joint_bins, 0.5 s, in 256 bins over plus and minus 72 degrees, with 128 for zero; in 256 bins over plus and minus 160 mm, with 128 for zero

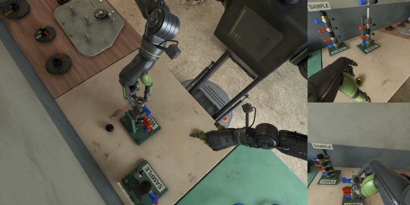R joints 100 34 -82 102 64 -74 100, 561 -47 262, 15 47 -87, 95 -31 0, 13, tips 15 27 124, 15 66 125, 7 45 63, -10 43 56, -22 42 51. L joints 96 70 -119 132 51 -28 76, 381 143 54, -12 -48 -87, -97 25 0, 70, tips 15 11 123, 15 -105 124, 6 -44 74, -10 -40 66, -21 -39 59. Torso joints 406. Camera 688 134 796, -27 -26 -93, -78 62 6

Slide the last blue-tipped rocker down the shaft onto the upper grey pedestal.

128 127 126 129 124 125 133 0 128 128 128 128 128 128 128 128 128 128 128 128 128 128 128 128 128 128 128 128 128 128 138 128 117 129 128 137 130 128 128 128 128 128 128 128 128 128 128
